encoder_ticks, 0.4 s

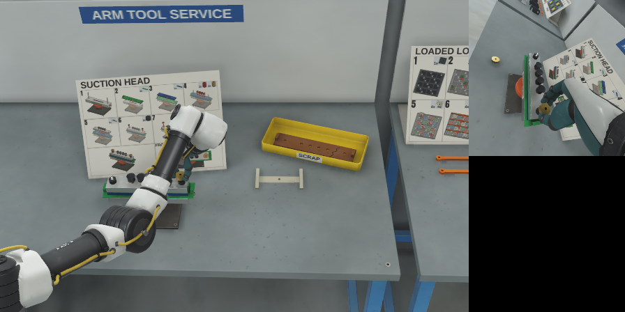R joints 56 33 52 57 -101 -70, 565 -433 160, 0 1 -100, 51 86 0, 19, tips 15 29 124, 23 62 125, 6 64 125, -10 43 56, -22 42 50. Torso joints 404. Base. Camera -596 -686 1379, 71 6 -70, 4 -100 -5
2682,2425,2640,2693,903,1255,19,15,29,124,23,62,125,6,64,125,-10,43,56,-22,42,50,404,0,0,2048

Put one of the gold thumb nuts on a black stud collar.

2562,2452,2822,2699,996,1501,4,16,43,121,22,54,123,6,57,122,-10,43,56,-21,42,50,404,0,0,2048
